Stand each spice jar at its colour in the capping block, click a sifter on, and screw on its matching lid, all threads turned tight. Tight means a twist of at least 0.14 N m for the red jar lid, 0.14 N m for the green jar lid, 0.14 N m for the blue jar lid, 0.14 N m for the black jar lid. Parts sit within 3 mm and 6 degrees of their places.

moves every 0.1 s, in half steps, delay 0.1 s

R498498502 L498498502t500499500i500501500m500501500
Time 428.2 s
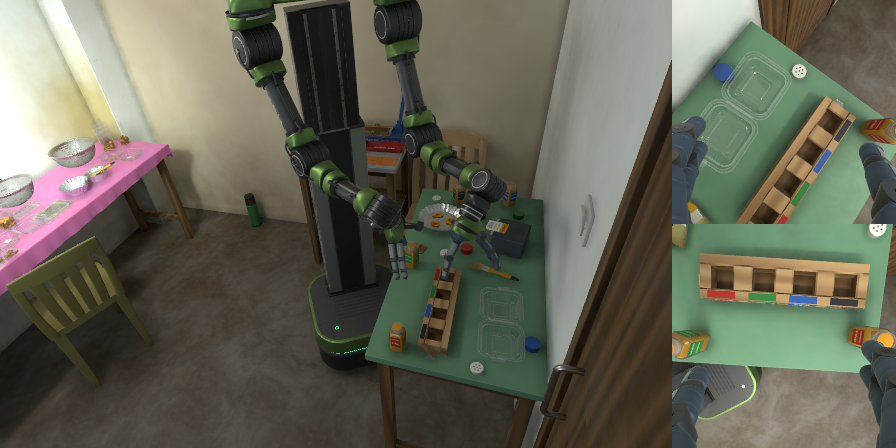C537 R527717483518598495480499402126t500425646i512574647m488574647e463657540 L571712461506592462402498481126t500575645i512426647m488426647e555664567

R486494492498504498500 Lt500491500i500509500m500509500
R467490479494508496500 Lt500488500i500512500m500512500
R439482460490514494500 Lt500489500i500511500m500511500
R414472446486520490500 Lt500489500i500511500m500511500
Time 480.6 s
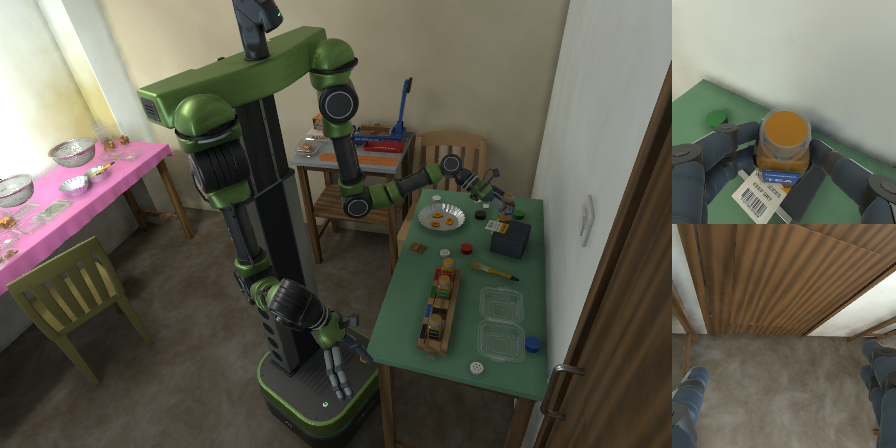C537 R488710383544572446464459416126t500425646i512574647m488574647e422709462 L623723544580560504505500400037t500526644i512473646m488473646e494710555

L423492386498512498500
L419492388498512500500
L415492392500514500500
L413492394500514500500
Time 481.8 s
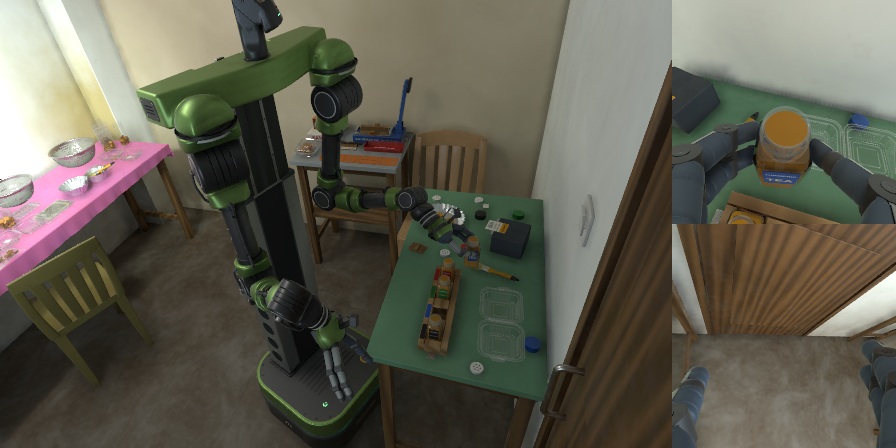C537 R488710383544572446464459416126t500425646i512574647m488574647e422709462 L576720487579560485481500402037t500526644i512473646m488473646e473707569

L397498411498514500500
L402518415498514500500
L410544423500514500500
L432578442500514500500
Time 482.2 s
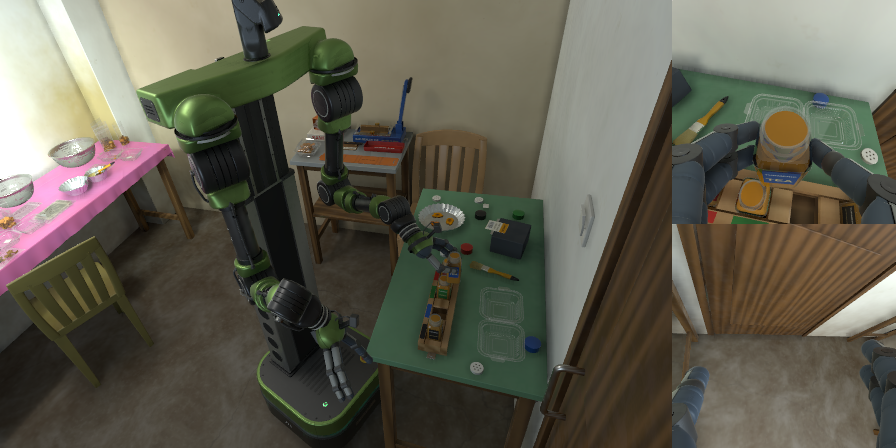C537 R488710383544572446464459416126t500425646i512574647m488574647e422709462 L560720473578559480475500403037t500526644i512473646m488473646e477707573

L455598463498512500500
L478596485498510500500
L490576496498508502500
L496544502
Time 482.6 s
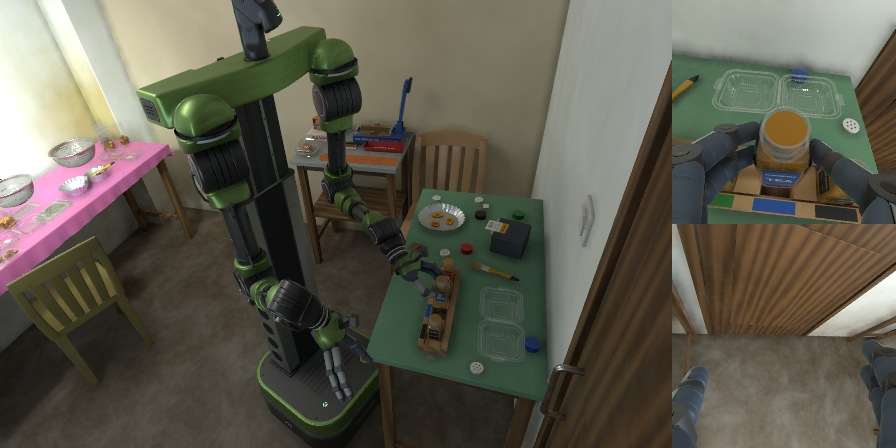C537 R488710383544572446464459416126t500425646i512574647m488574647e422709462 L551735465576559474468499405037t500526644i512473646m488473646e480707575

L498520502
hold
hold
hold
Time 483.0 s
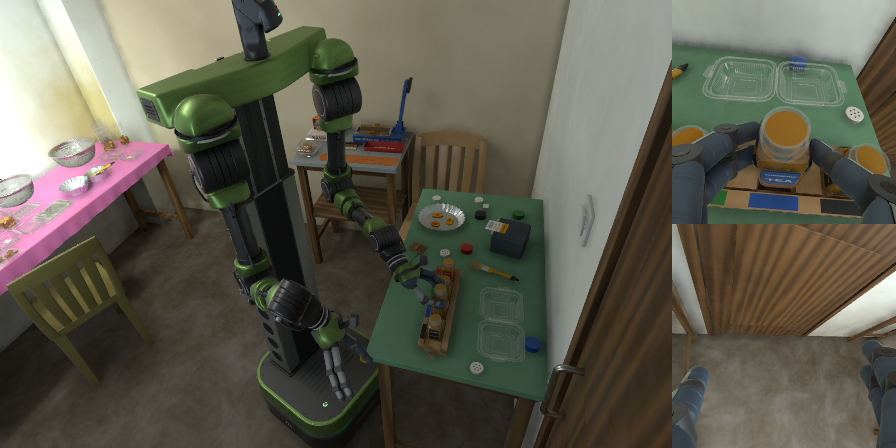C537 R488710383544572446464459416126t500425646i512574647m488574647e422709462 L551741464575560472466499406037t500526644i512473646m488473646e479707575

hold
hold
L500498502
L500498504
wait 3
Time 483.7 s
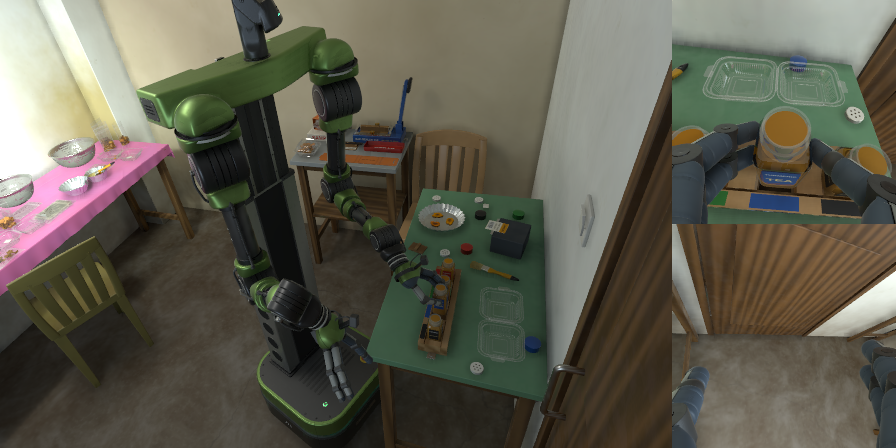C537 R488710383544572446464459416126t500425646i512574647m488574647e422709462 L551741465575560472466499406037t500526644i512473646m488473646e479707575

L498510502500502498500
L498522504
L498534504
L498538504
L498542502
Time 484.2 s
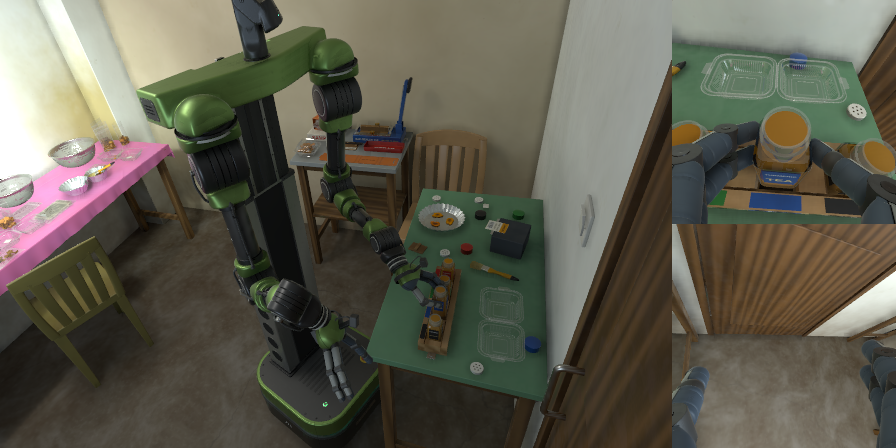C537 R488710383544572446464459416126t500425646i512574647m488574647e422709462 L551744465575559472465499406037t500526644i512473646m488473646e479707576

L498542502
L498530502
hold
hold
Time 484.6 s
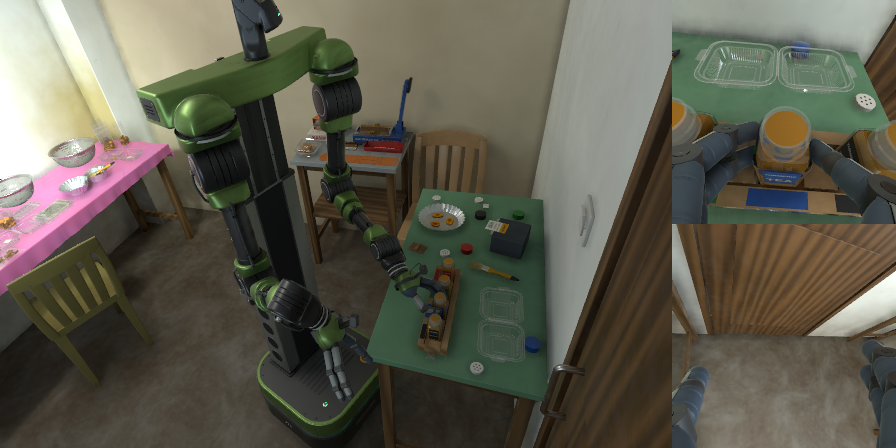C537 R488710383544572446464459416126t500425646i512574647m488574647e422709462 L551752465575559472465499406037t500526644i512473646m488473646e479707575

L498500502
hold
Lt500482494i500517495m500517495
Lt500494499i500506499m500506499
L500498502t500501500i500499500m500499500
Lt500502500i500498500m500498500
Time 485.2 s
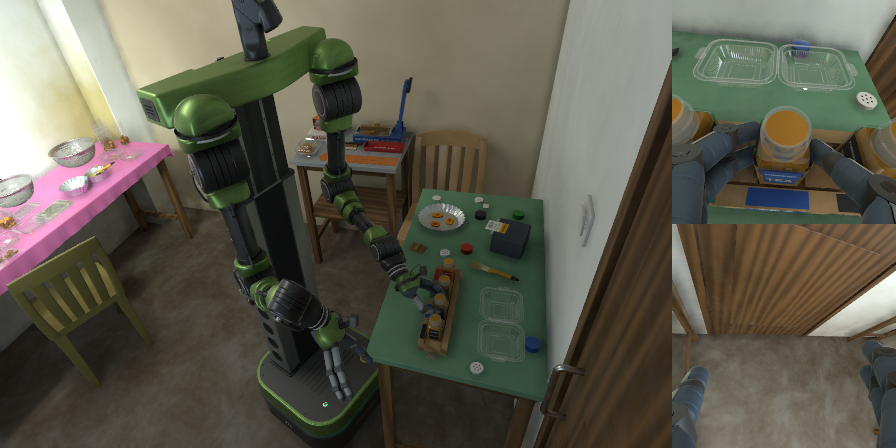C537 R488710383544572446464459416126t500425646i512574647m488574647e422709462 L551752465575559472465499406038t500527645i512473646m488472646e479707575

Lt500502500i500496500m500497500
L498498500500500500500t500502500m500497500
hold
hold
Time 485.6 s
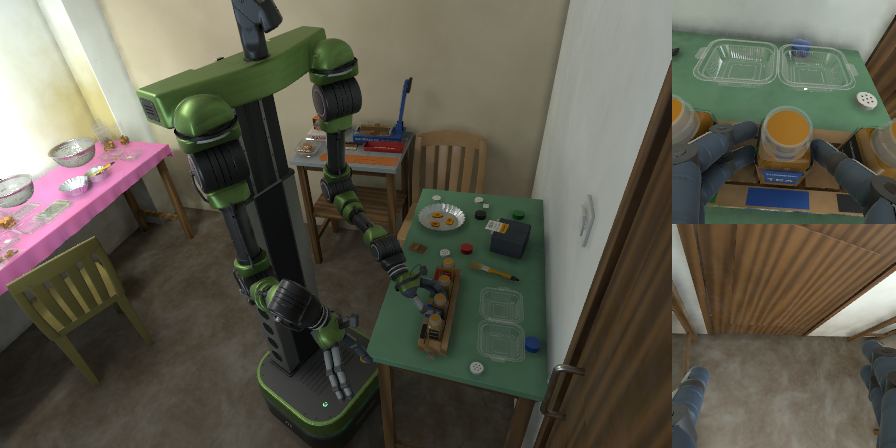C537 R488710383544572446464459416126t500425646i512574647m488574647e422709462 L551752465575559472465499406044t500530645i512469647m488469647e479707575

L500476500500494508500t500502500i500499500m500499500
L500448500501488518500
L504414496501480528500t500502501
L506396486501474536500
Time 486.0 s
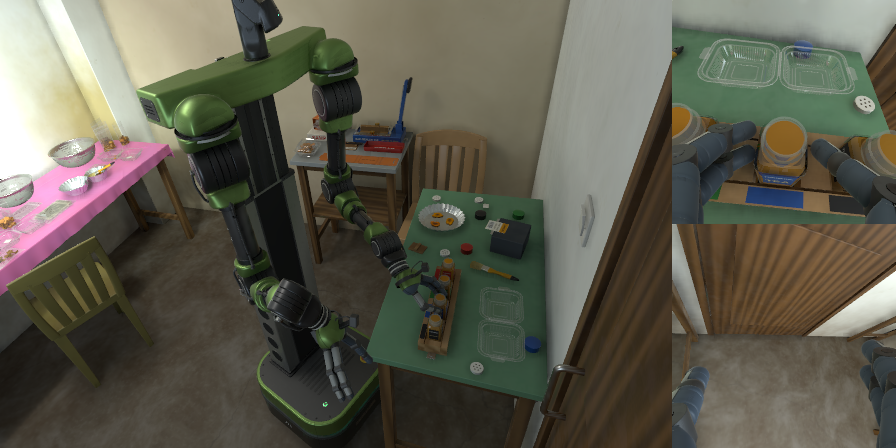C537 R488710383544572446464459416126t500425646i512574647m488574647e422709462 L551747465573564475469497405047t500532645i512468647m488468647e479707574

L519402455501470542500
L530428425501468546500t500501500
L541468399501466546500
L547502387501466546500
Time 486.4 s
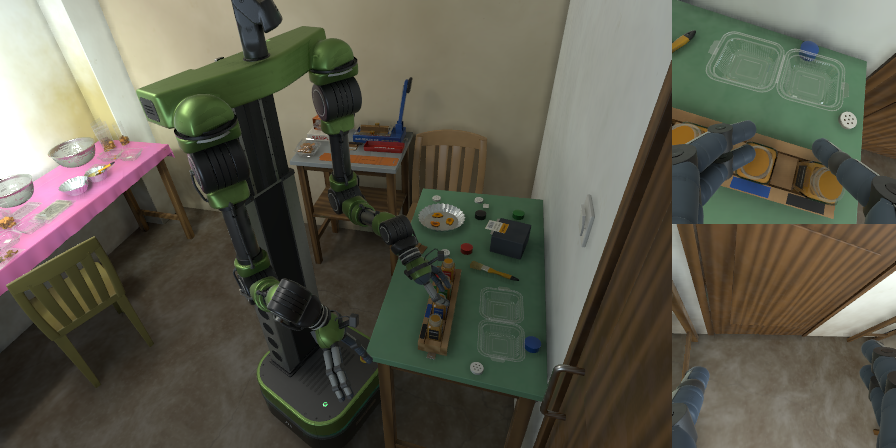C537 R488710383544572446464459416126t500425646i512574647m488574647e422709462 L554733457558580486487492401048t500533646i512468647m488468647e486710560

L547524383501466546500
L547534383499468546500
L547540387499468546500
L547548393499468546500
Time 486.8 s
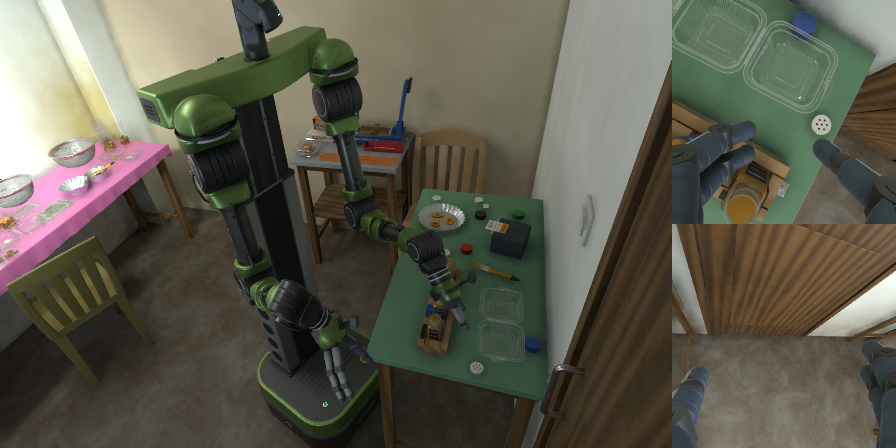C537 R488710383544572446464459416126t500425646i512574647m488574647e422709462 L562737436535594497510493401049t500534645i512468647m488468647e500707533

L539566409499468544500
L532580429499470542500
L519582459499476534500
L509568482499482526500
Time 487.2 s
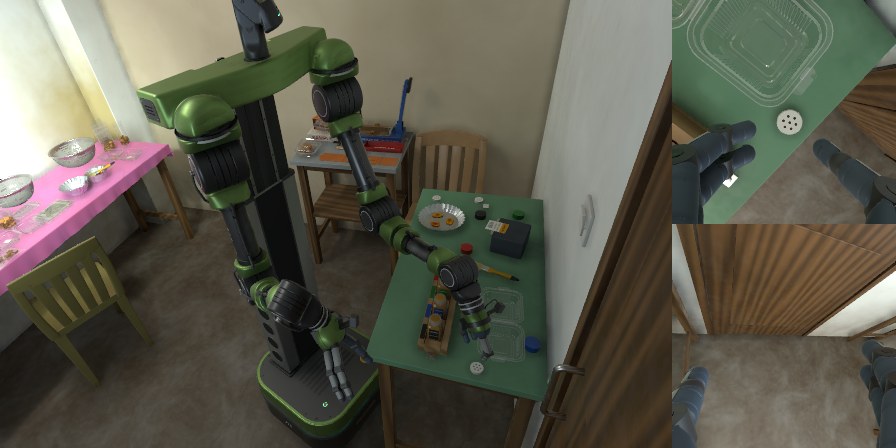C537 R488710383544572446464459416126t500425646i512574647m488574647e421709462 L569749421509600502530499405049t500534645i512468647m488468647e513697513

L504542498498490514500
L500518502
hold
hold
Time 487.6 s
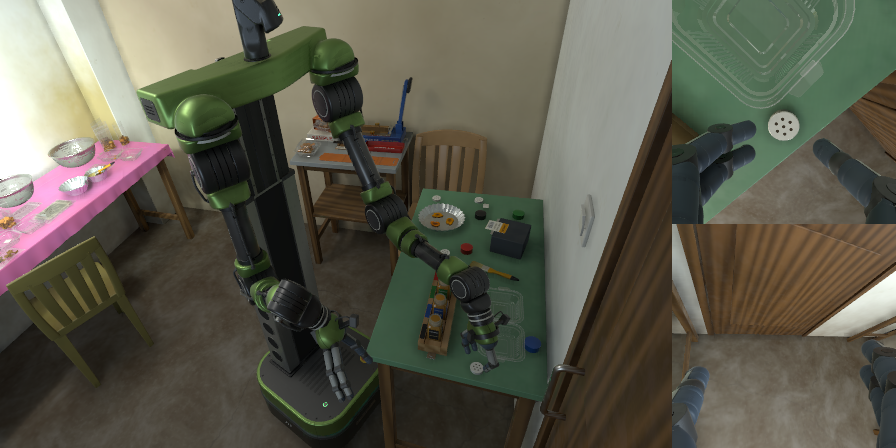C537 R488710383544572446464459416126t500425646i512574647m488574647e421709462 L569756419500600502536501407049t500534645i512468647m488468647e517693508

hold
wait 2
L502522502500500502500t500499500i500501500m500501500
L502542502t500490498i500508499m500508499
L502556504498498502500t500497500i500503500m500503500
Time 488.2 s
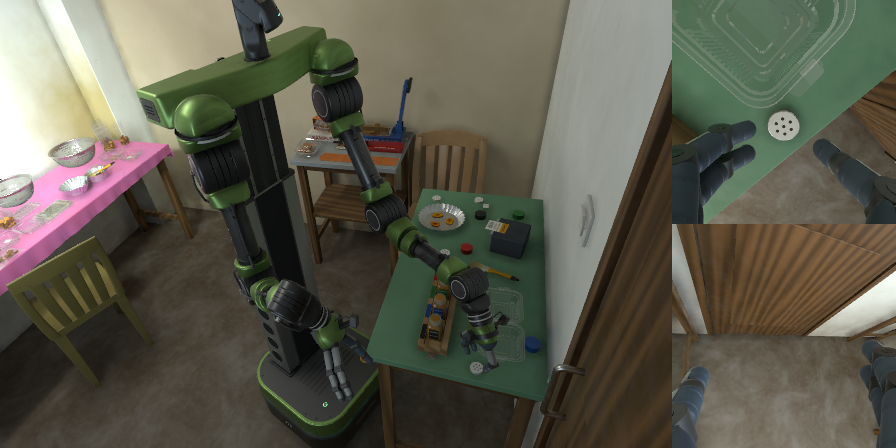C537 R488710383544572446464459416126t500425646i512574647m488574647e421709462 L569757419500600502536501407049t500534645i512468647m488468647e517693508

L500552502t500490498i500508499m500508499
L500534502t500479493i500517495m500517495
L500516502t500501500i500499500m500499500
Lt500507502m500495501
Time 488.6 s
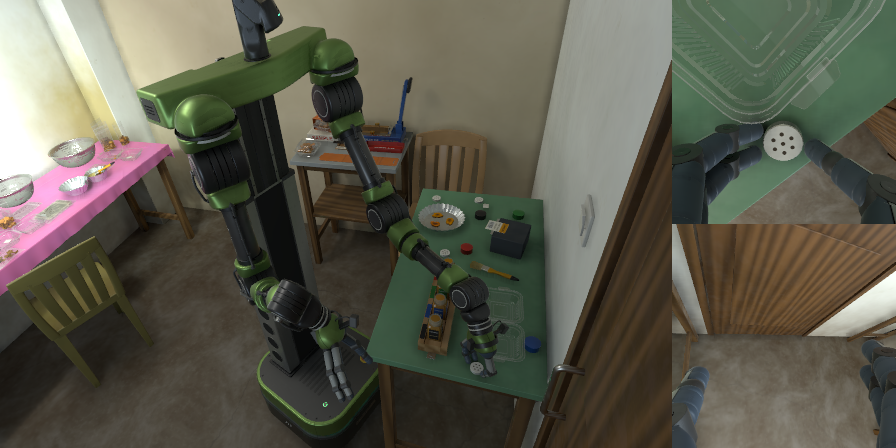C537 R488710383544572446464459416126t500425646i512574647m488574647e421709462 L569766419499600501536501407029t500523643i512477645m488477645e518691507

Lt500511504i500492502m500492502
Lt500507502i500496501
Lt500499501i500503501m500503501
Lt500496500
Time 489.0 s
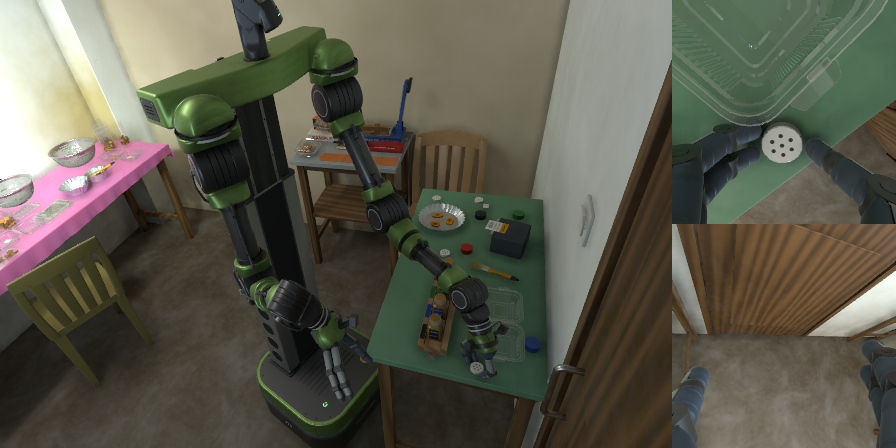C537 R488710383544572446464459416126t500425646i512574647m488574647e421709462 L570766419500600500536501407039t500528645i512472647m488472647e518691507

Li500505500m500505500
Lt500495500i500506500m500506500
Lt500495500i500506500m500506500
Li500506500m500506500
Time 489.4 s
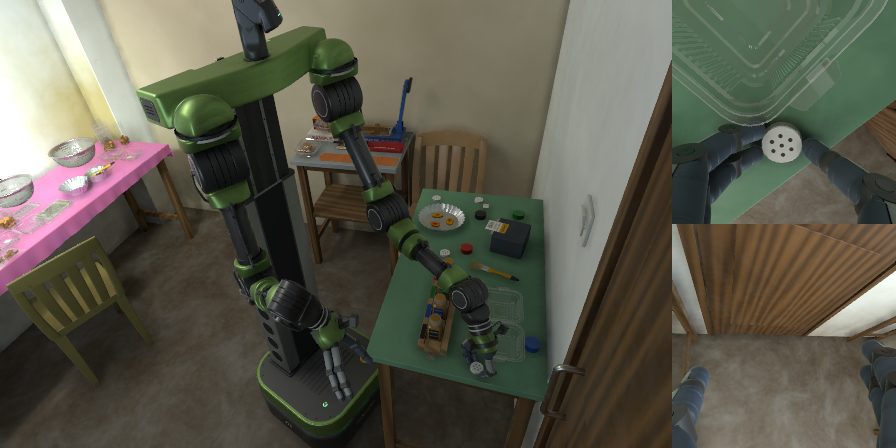C537 R488710383544572446464459416126t500425646i512574647m488574647e421709462 L570766419500600501536501407030t500524646i512477647m488476647e518691507

Lt500499499i500502499m500502499
Lt500499499i500501499
L498500504m500501499
L498480504500504500500
L498454504500506500500
L498418504500510500500
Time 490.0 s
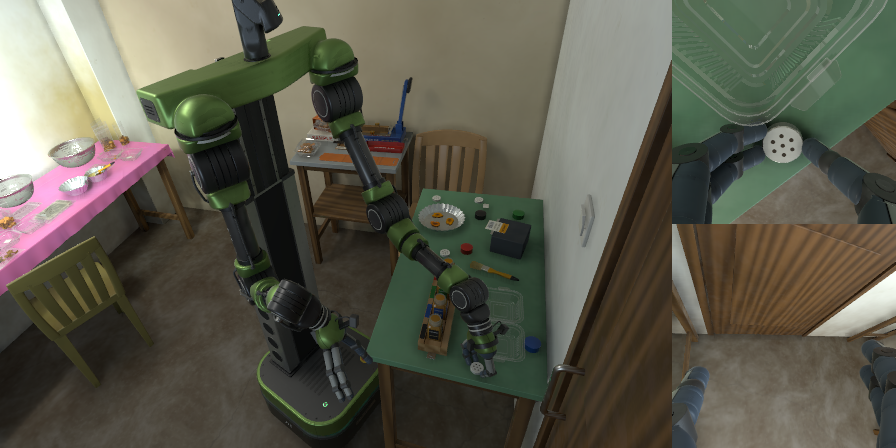C537 R488710383544572446464459416126t500425646i512574647m488574647e421709462 L569766419499600501536501407030t500524645i512477647m488477647e518692507

L492394508500512500500
L479384521500514500500
L461388535500514500500
L440408554500514502500
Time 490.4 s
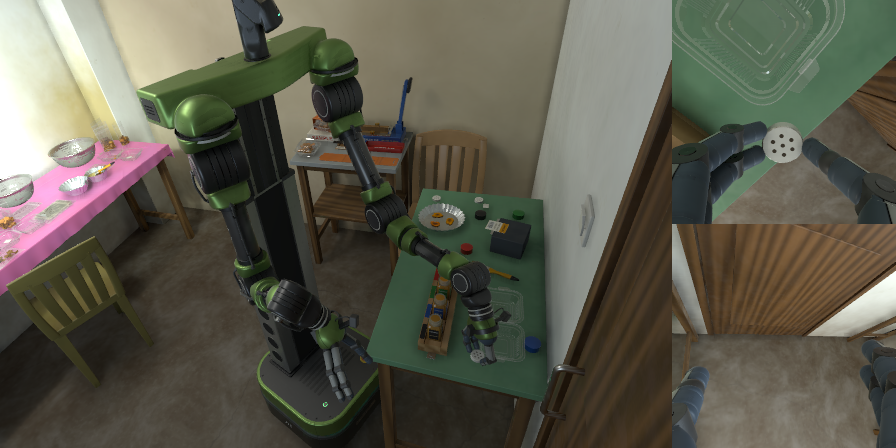C537 R488710383544572446464459416126t500425646i512574647m488574647e421709462 L568750420500600501530501405030t500524645i512477647m488477647e517694510

L420428568500514502500
L408448581502516502500
L404460583502516500500
L404472583502514502500
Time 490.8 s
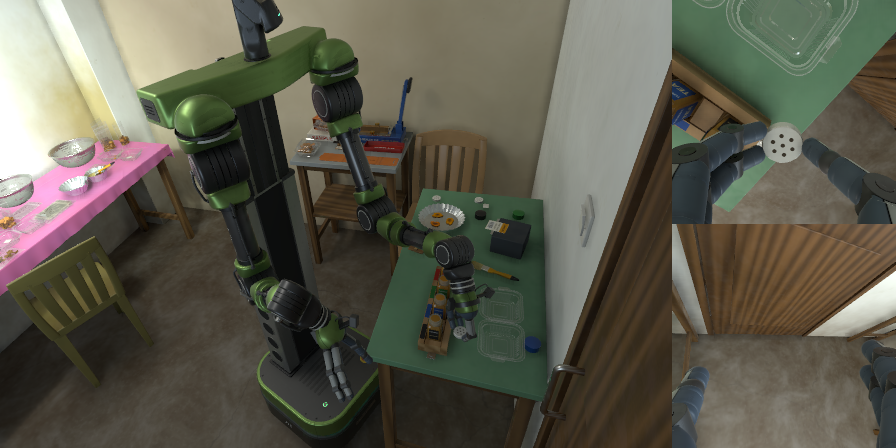C537 R488710383544572446464459416126t500425646i512574647m488574647e421709462 L554735432500600500520500402030t500524645i512477647m488477647e507703523

L410484577500512502500
L434508558500510502500
L459526535500508502500
L482528517
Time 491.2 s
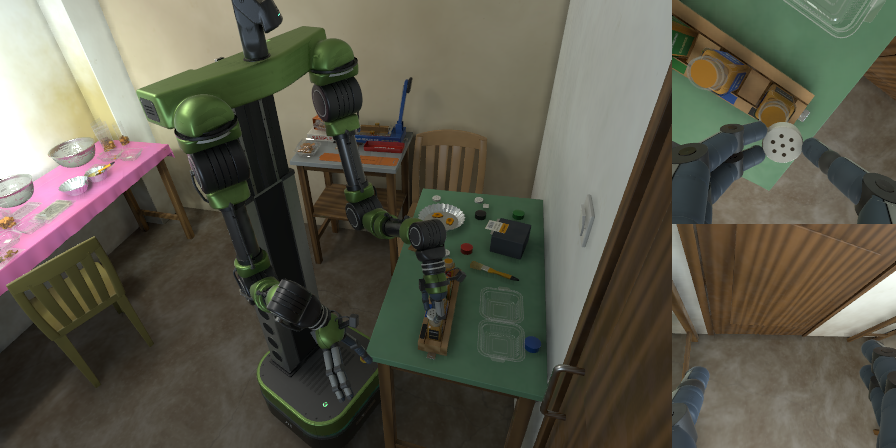C537 R488710383544572446464459416126t500425646i512574647m488574647e422709462 L541733443500600500514500401030t500524645i512477647m488477647e500706532

hold
L498506502502502500500
hold
hold
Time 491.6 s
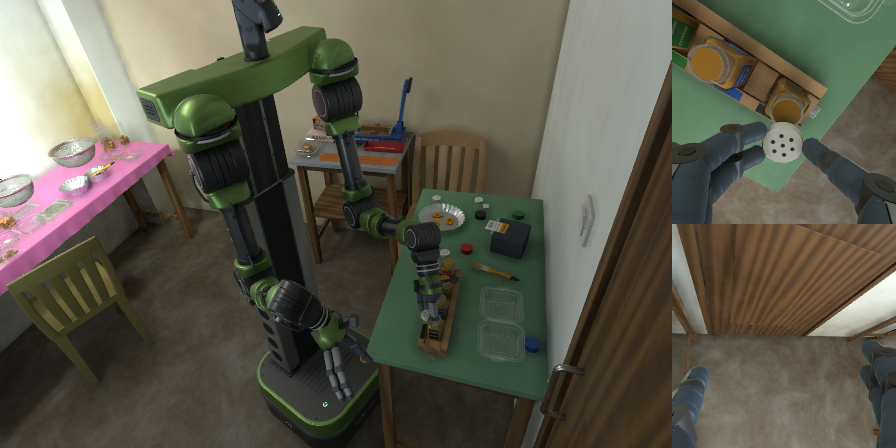C537 R488710383544572446464459416126t500425646i512574647m488574647e422709462 L539737445499600501512501401030t500524645i512477647m488477647e499707535

L514500502498500500500
L528502503496500498500
L534508503494500498500
L526514503
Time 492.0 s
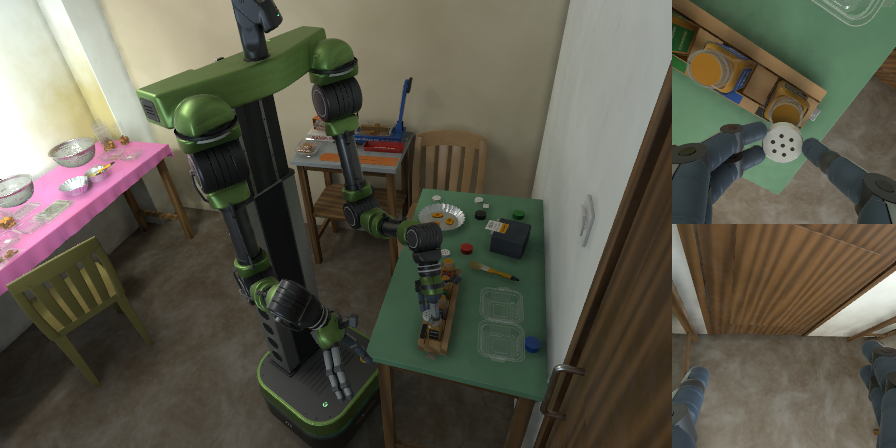C537 R488710383544572446464459416126t500425646i512574647m488574647e422709462 L541737445499600500511500401030t500524645i512477647m488477647e500707535

L514518504
L506518502
hold
L500506502
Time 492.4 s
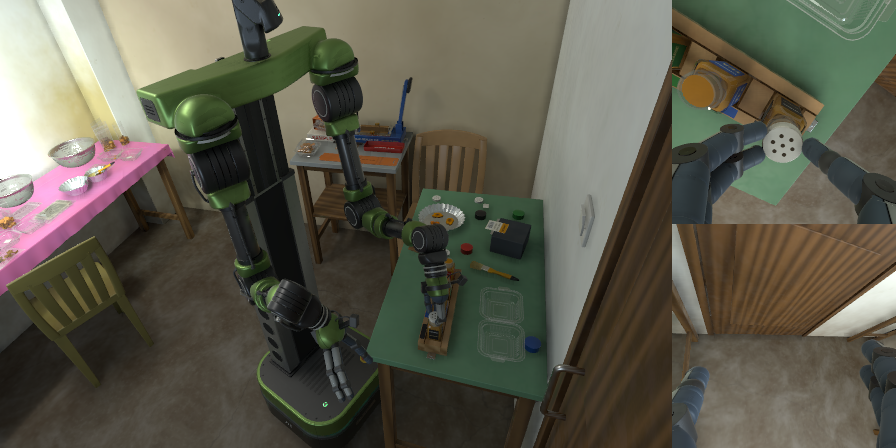C537 R488710383544572446464459416126t500425646i512574647m488574647e421709462 L545740445500600499511499401030t500524645i512477647m488477647e500707535

hold
hold
Lm500501500
hold
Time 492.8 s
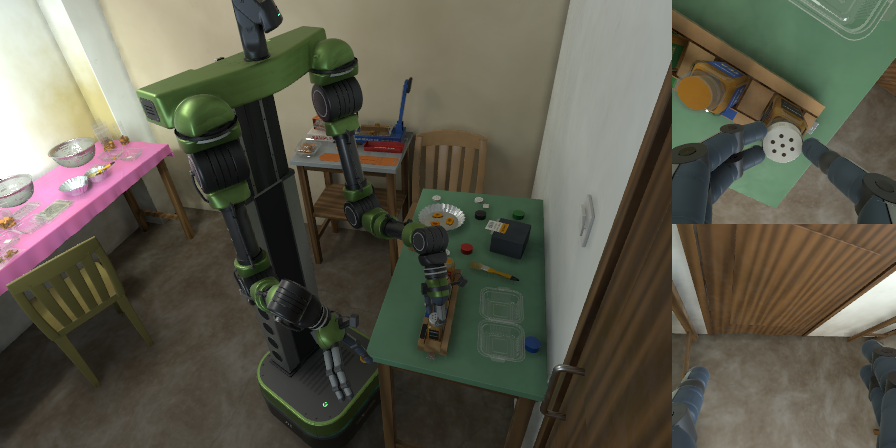C537 R488710383544572446464459416126t500425646i512574647m488574647e422709462 L545741445500600499511499401030t500524645i512477647m488477647e500707535

L498498502t500499500i500501500m500501500
Lt500501500i500499500m500499500
Lt500502500i500498500m500498500
Lt500504500i500496500m500496500
hold
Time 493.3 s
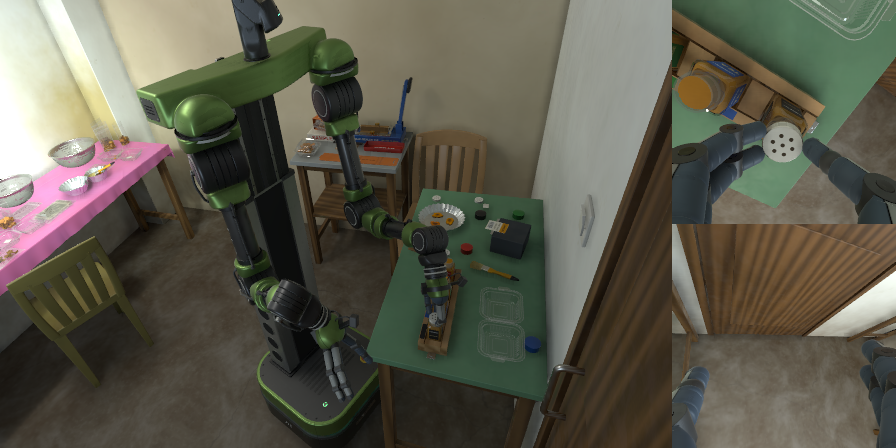C537 R488710383544572446464459416126t500425646i512574647m488574647e421709462 L545741445500600498511498401033t500525645i512476647m488476647e500707535

Li500497500m500497500
Li500498500
Lt500501500
hold
L500496500
L500484496
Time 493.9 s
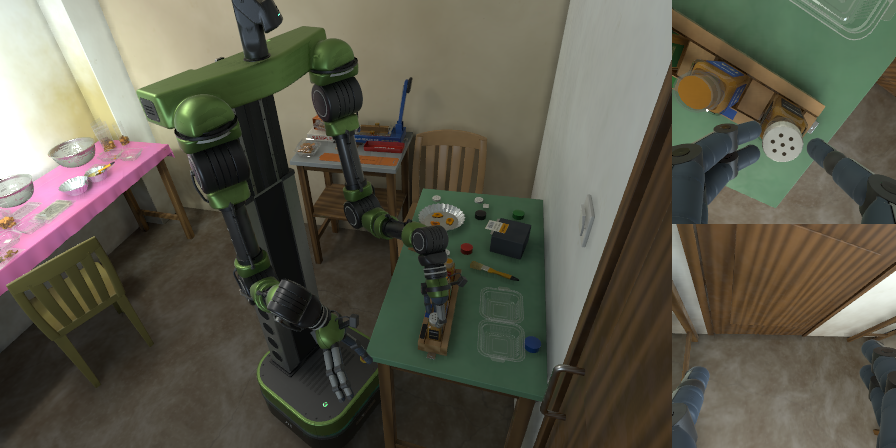C537 R488710383544572446464459416126t500425646i512574647m488574647e421709462 L545741445500600498511498401039t500529645i512472647m488472647e500707535

L500474488
L501476472502500500500
L503490458504500500500
L503510464
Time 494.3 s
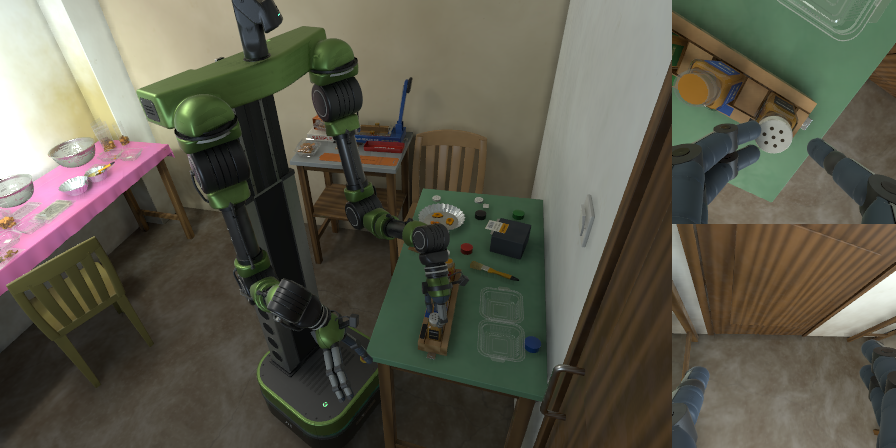C537 R488710383544572446464459416126t500425646i512574647m488574647e421709462 L545737442500600499511499401040t500529645i512472647m488472647e501707533

L501524480
L500532496
L498538502500500500500
L498538502
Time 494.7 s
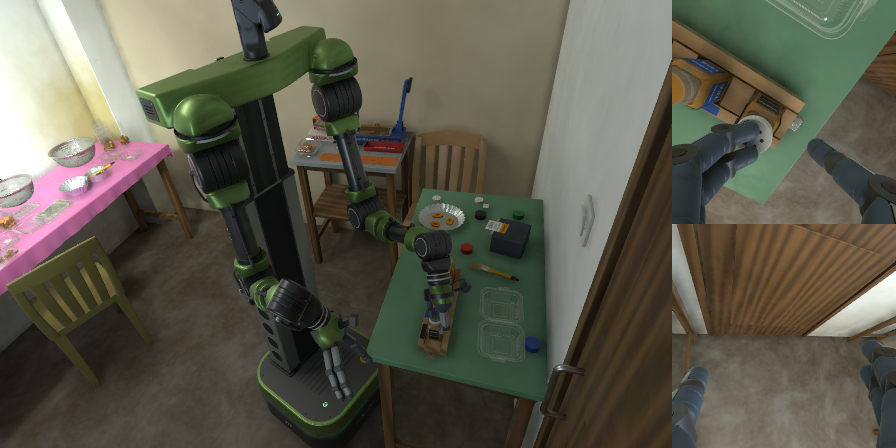C537 R488710383544572446464459416126t500425646i512574647m488574647e422709462 L545739438500600501511501401041t500529645i512471646m488471646e503705528

Li500501501
L498534502m500501502
Li500501502
hold
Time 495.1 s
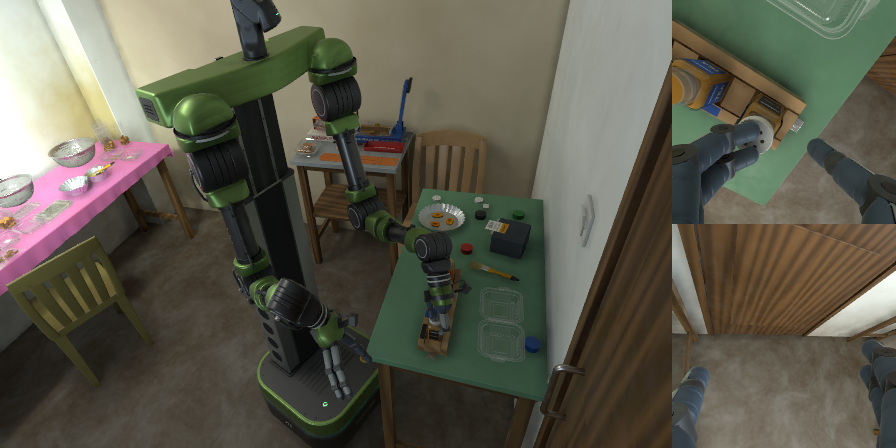C537 R488710384544572446464459416126t500425646i512574647m488574647e422709462 L545739438500600502511502401040t500529645i512471645m488471645e503705527

Li500501503m500502503
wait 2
L498518504i500501503m500502503
L498496506
L505480528
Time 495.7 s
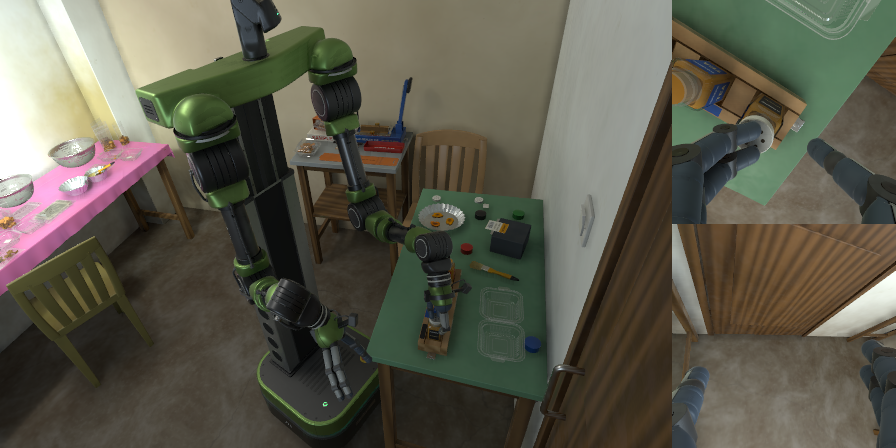C537 R488710384544572446464459416126t500425646i512574647m488574647e422709462 L546739438500600503511503401039t500529645i512472647m488472647e504705527

L516468564494498500500
L525466601496496500500m500499500
L530476625i500500498m500499498
L532490633
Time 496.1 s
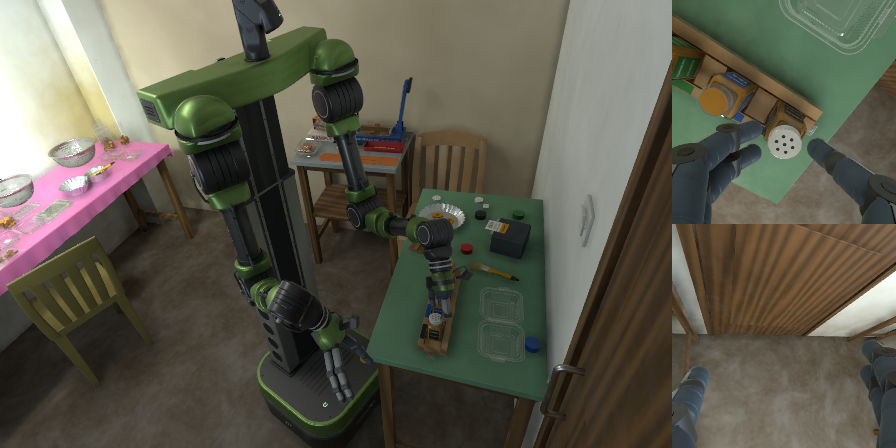C537 R488710383544572446464459416126t500425646i512574647m488574647e422709462 L548735449500600501512501401039t500529645i512473648m488473648e502707533

L536496635500498500500
L536500633i500499500
L536500633502496500500i500499500
L534500633
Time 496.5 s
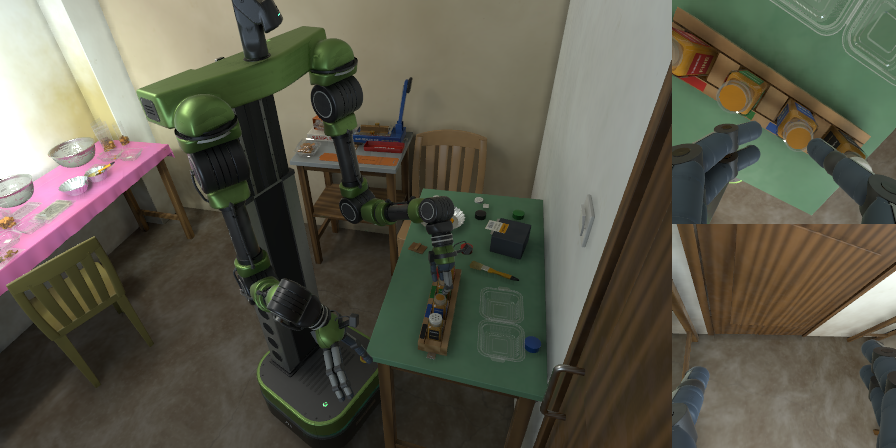C537 R488710383544572446464459416126t500425646i512574647m488574647e422709462 L554734472500600500513500401039t500529645i512473647m488472646e497709546

L534498633
L534500633500498498500
L534500633
L536500633502496500500
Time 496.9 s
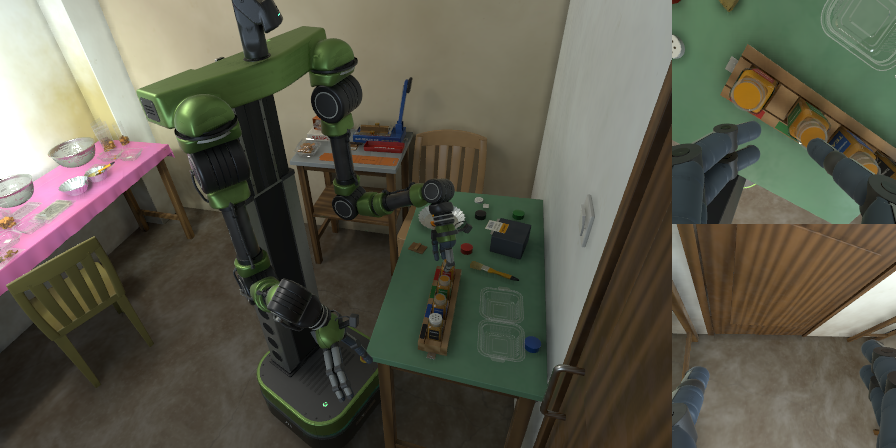C537 R488710383544572446464459416126t500425646i512574647m488574647e422709462 L561734498500600500515500401040t500529645i512472647m488472646e488710554

L536498633
L536500633
L536502633502498500500
L534518629
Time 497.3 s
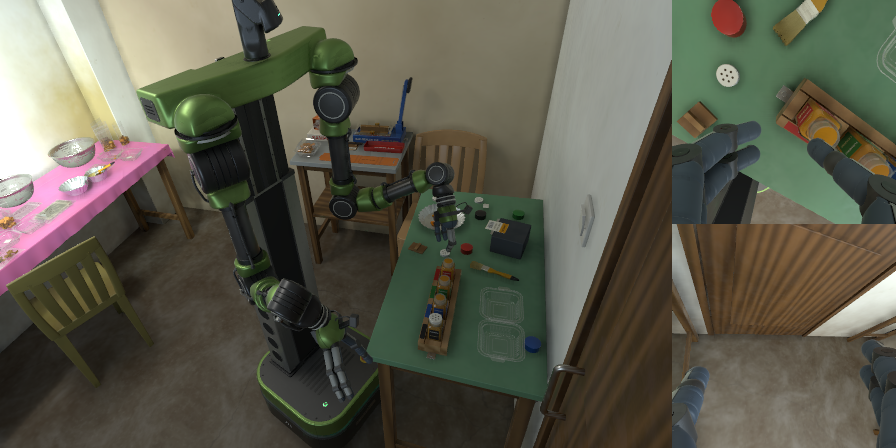C537 R488710383544572446464459416126t500425646i512574647m488574647e422709462 L567734518500600500517500401040t500529645i512472647m488472646e486710555

L531540621502496500500
L525570597
L518596568
L509602538502498498500
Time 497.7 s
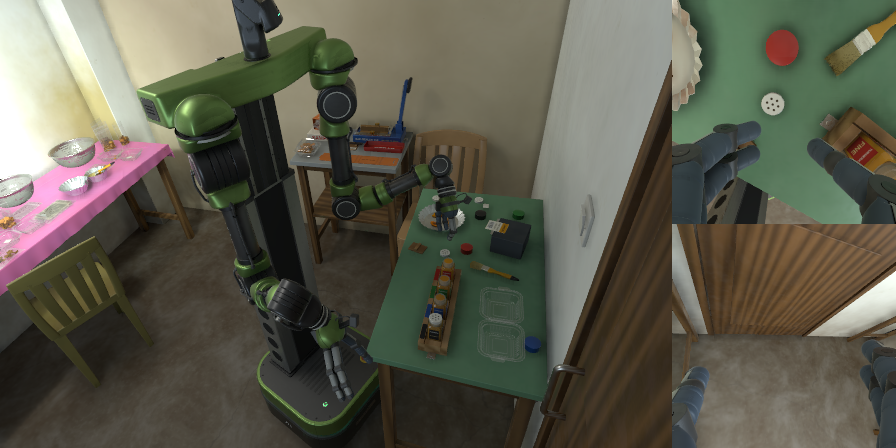C537 R488710383544572446464459416126t500425646i512574647m488574647e422709462 L572742537500600500518500402040t500529645i512472647m488472646e486710554

L502588516502498498500
L500558506
hold
L498510500
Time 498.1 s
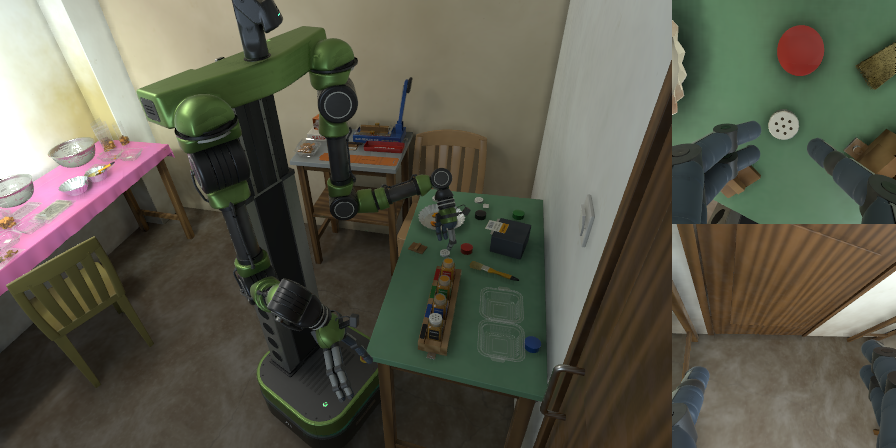C537 R488710383544572446464459416126t500425646i512574647m488574647e422709462 L573756541500600501519501402040t500529645i512472647m488472646e484710554

hold
L498500500
hold
L498512500
L498534500
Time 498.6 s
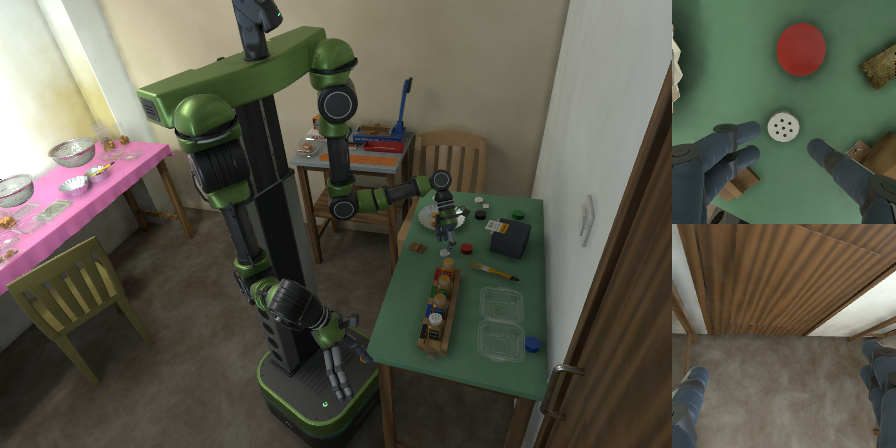C537 R488710383544572446464459416126t500425646i512574647m488574647e422709462 L573756541500600501519501402040t500529645i512472647m488472646e483710554

L496550500
L498556500
L498542502500500500500
L498524502
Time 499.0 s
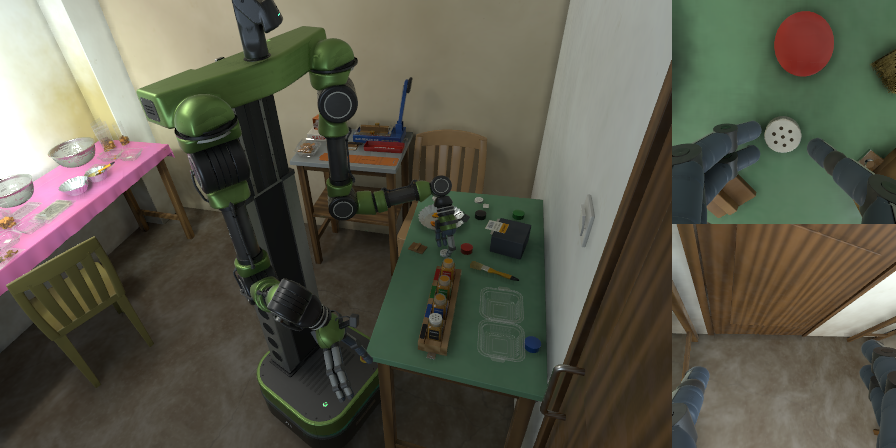C537 R488710383544572446464459416126t500425646i512574647m488574647e422709462 L572763540500600501519501402040t500529645i512472647m488472646e483710554

hold
hold
Li500501500
Lt500496500i500505500m500505500
hold
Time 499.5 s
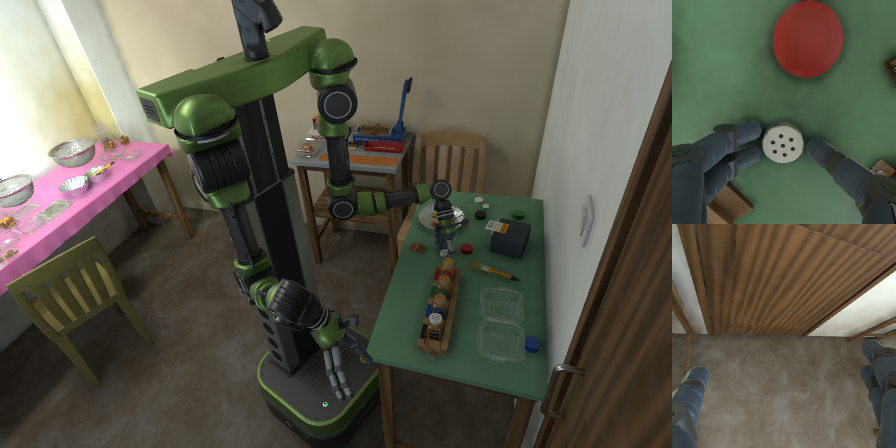C537 R488710383544572446464459416126t500425646i512574647m488574647e422709462 L572766540500600501519501402039t500529645i512472647m488472646e483710554

Li500505500
Lt500496500i500505500m500504500
Lt500496500i500505500m500504500
Lt500496500i500505500m500504500
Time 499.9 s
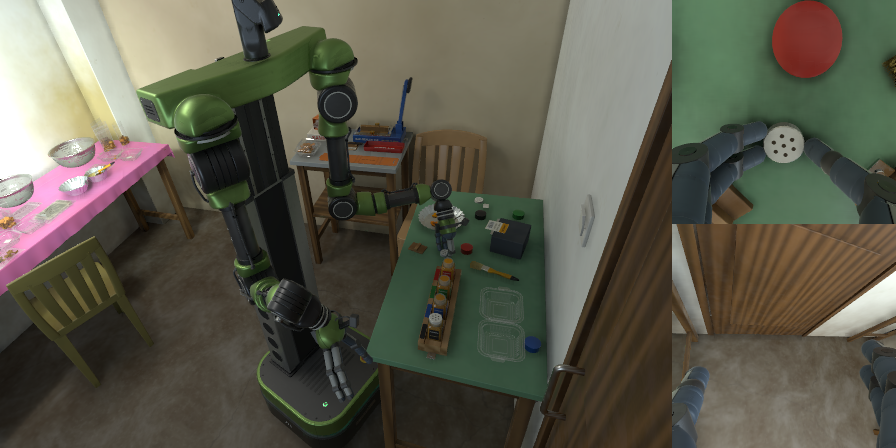C537 R488710383544572446464459416126t500425646i512574647m488574647e422709462 L572766540500600500519500402031t500526645i512478647m488477646e483710554

Lt500499500i500501500m500501500
hold
L498488500
L498466500
L498432500t500498499
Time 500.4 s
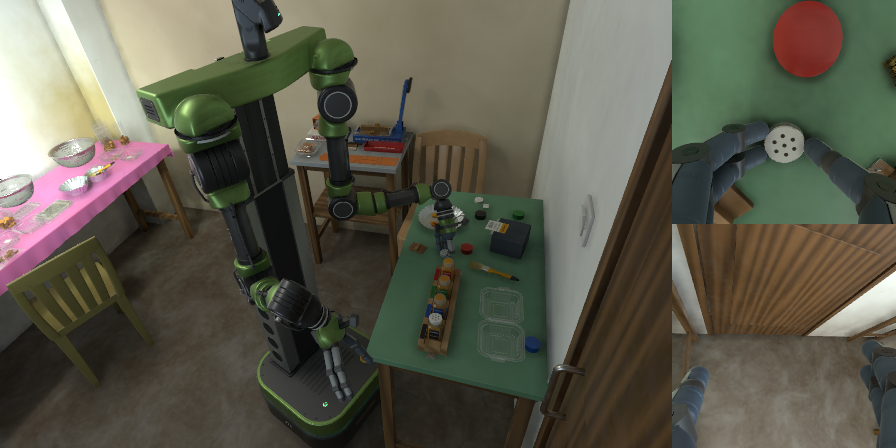C537 R488710383544572446464459416126t500425646i512574647m488574647e422709462 L572765540500600501519501402030t500526646i512478647m488478647e483710554

L498402498
L491388482
L485386460t500499500
L474402433i500502499
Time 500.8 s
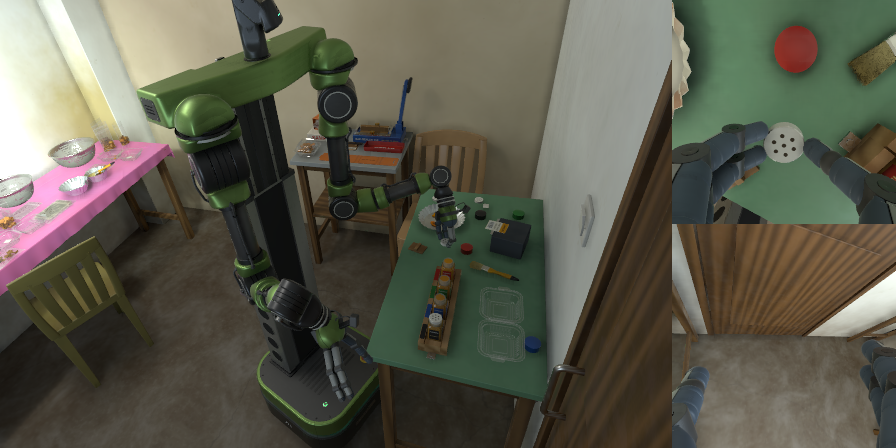C537 R488710383544572446464459416126t500425646i512574647m488574647e422709462 L572749539500600501519501402030t500525645i512478647m488478647e483710554

L467424409
L461446393
L457460383
L457466381
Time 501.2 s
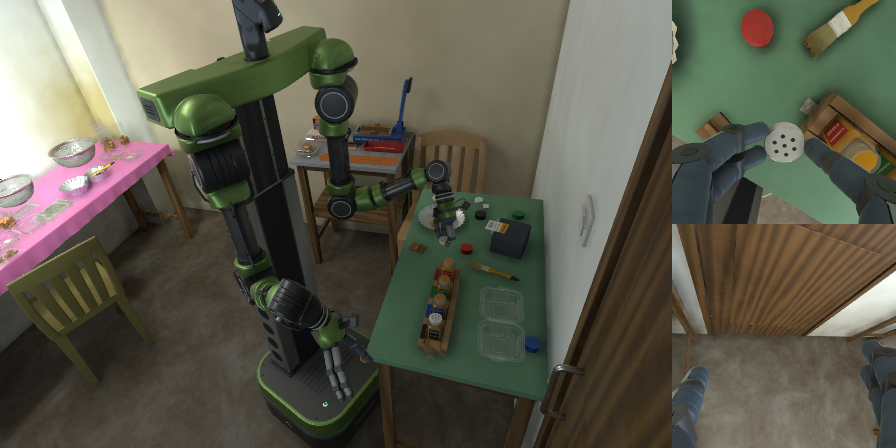C537 R488710383544572446464459416126t500425646i512574647m488574647e422709462 L567737523500600502519501402030t500526645i512479646m488478647e484710555

L457470381
L457470381
L457470379
L457470379
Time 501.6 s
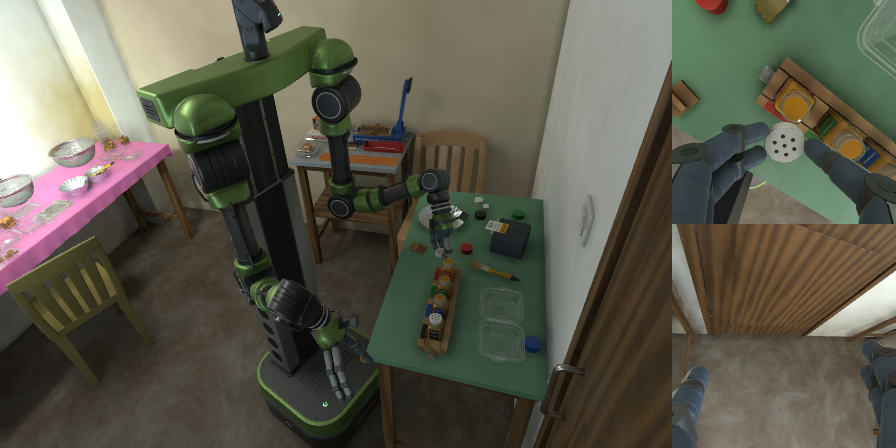C537 R488710383544572446464459416126t500425646i512574647m488574647e422709462 L559731502500600502519502402030t500526645i512479646m488478647e485710556

L457470379
L457472379
L457476379
L459496389
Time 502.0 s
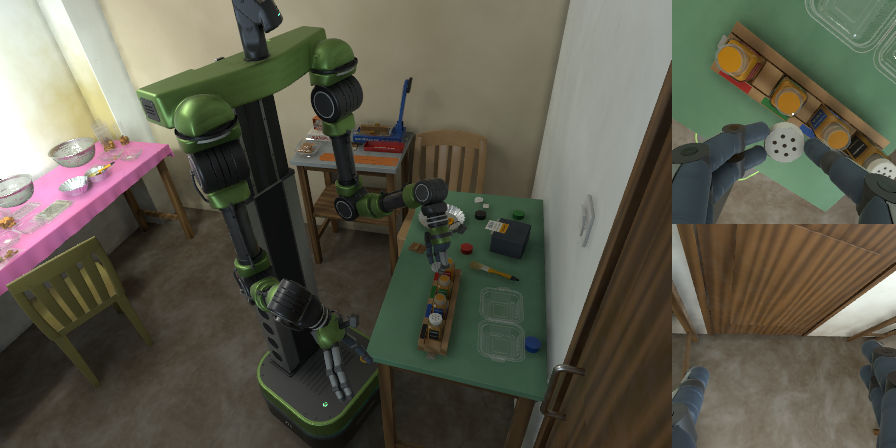C537 R488710383544572446464459416126t500425646i512574647m488574647e422709462 L552727481500600502519502402030t500526645i512479646m488478647e492710551

L463528403
L472552431
L485560462
L494546486i500501500
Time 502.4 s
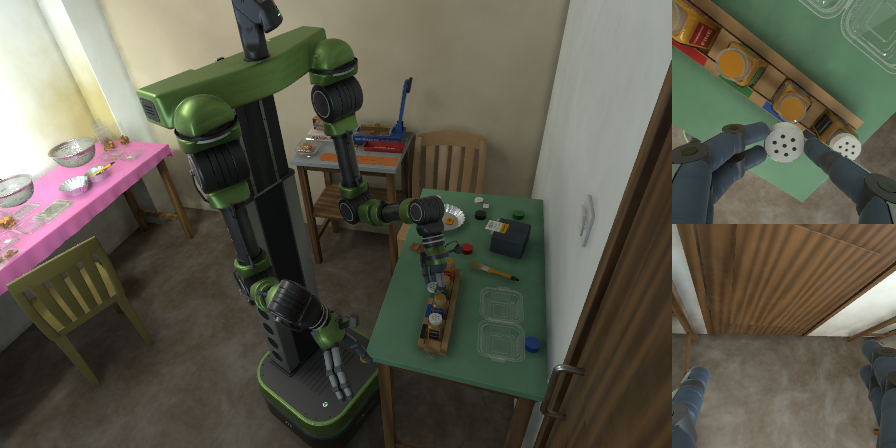C537 R488710383544572446464459416126t500425646i512574647m488574647e422709462 L547733464500600502519502402030t500526645i512479646m488478647e496709545

hold
hold
hold
L502500502498500500500i500501500
